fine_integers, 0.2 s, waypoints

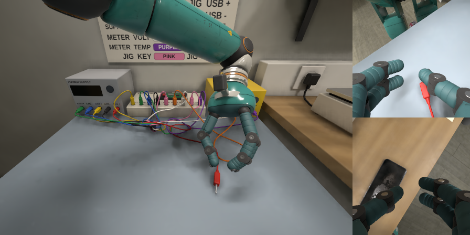R 453 -418 235, 14 -31 -94, -51 -84 20, 19, tips 0 -19 146, 12 18 147, -12 17 147. L 388 30 72, -74 -11 -66, 15 93 -33, 19, tips 0 18 146, 12 -18 146, -12 -17 147. Base. Head 24 31. Camera 193 38 268, 78 35 -52, 41 -91 0
45268,-41800,23535,27623,-7268,3195,1914,0,-1875,14556,1151,1754,14688,-1152,1744,14682,38837,3035,7224,-3398,-22858,3092,1866,0,1832,14554,1152,-1755,14645,-1151,-1732,14662,0,0,0,4181,5420

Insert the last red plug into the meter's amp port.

45024,-41934,23628,27594,-7259,3139,1852,0,-1737,14465,1152,1728,14629,-1152,1734,14686,38651,2913,7440,-3559,-22919,3127,1909,0,1830,14559,1152,-1812,14644,-1151,-1739,14620,2519,1199,28,4152,5444
